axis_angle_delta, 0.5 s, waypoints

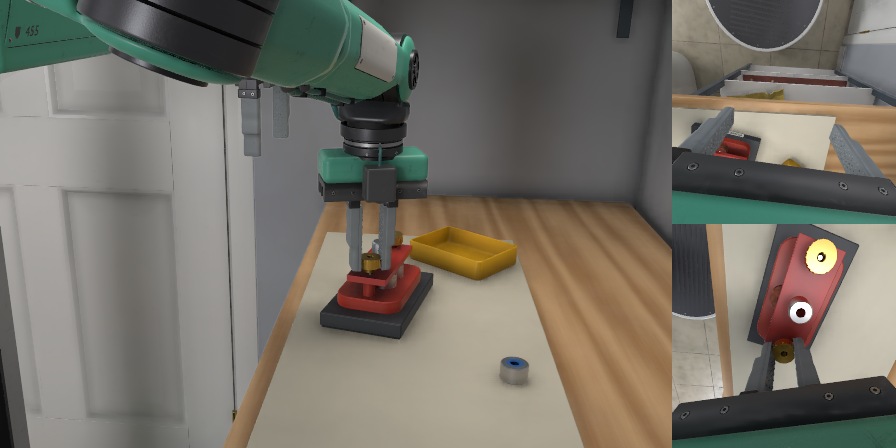R 484 -13 87, 0 0 -100, 92 38 0, 22. L 313 150 181, 0 0 -100, 0 100 0, 110. Camera 621 -777 382, -21 93 -31, 97 23 1

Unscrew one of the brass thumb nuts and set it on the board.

right position: 0.0 0.0 0.3; rotation: 0.00 0.00 1.00 57.6; gripper: 0.0
left position: 0.0 0.0 0.0; rotation: 0.22 -0.97 -0.06 0.1
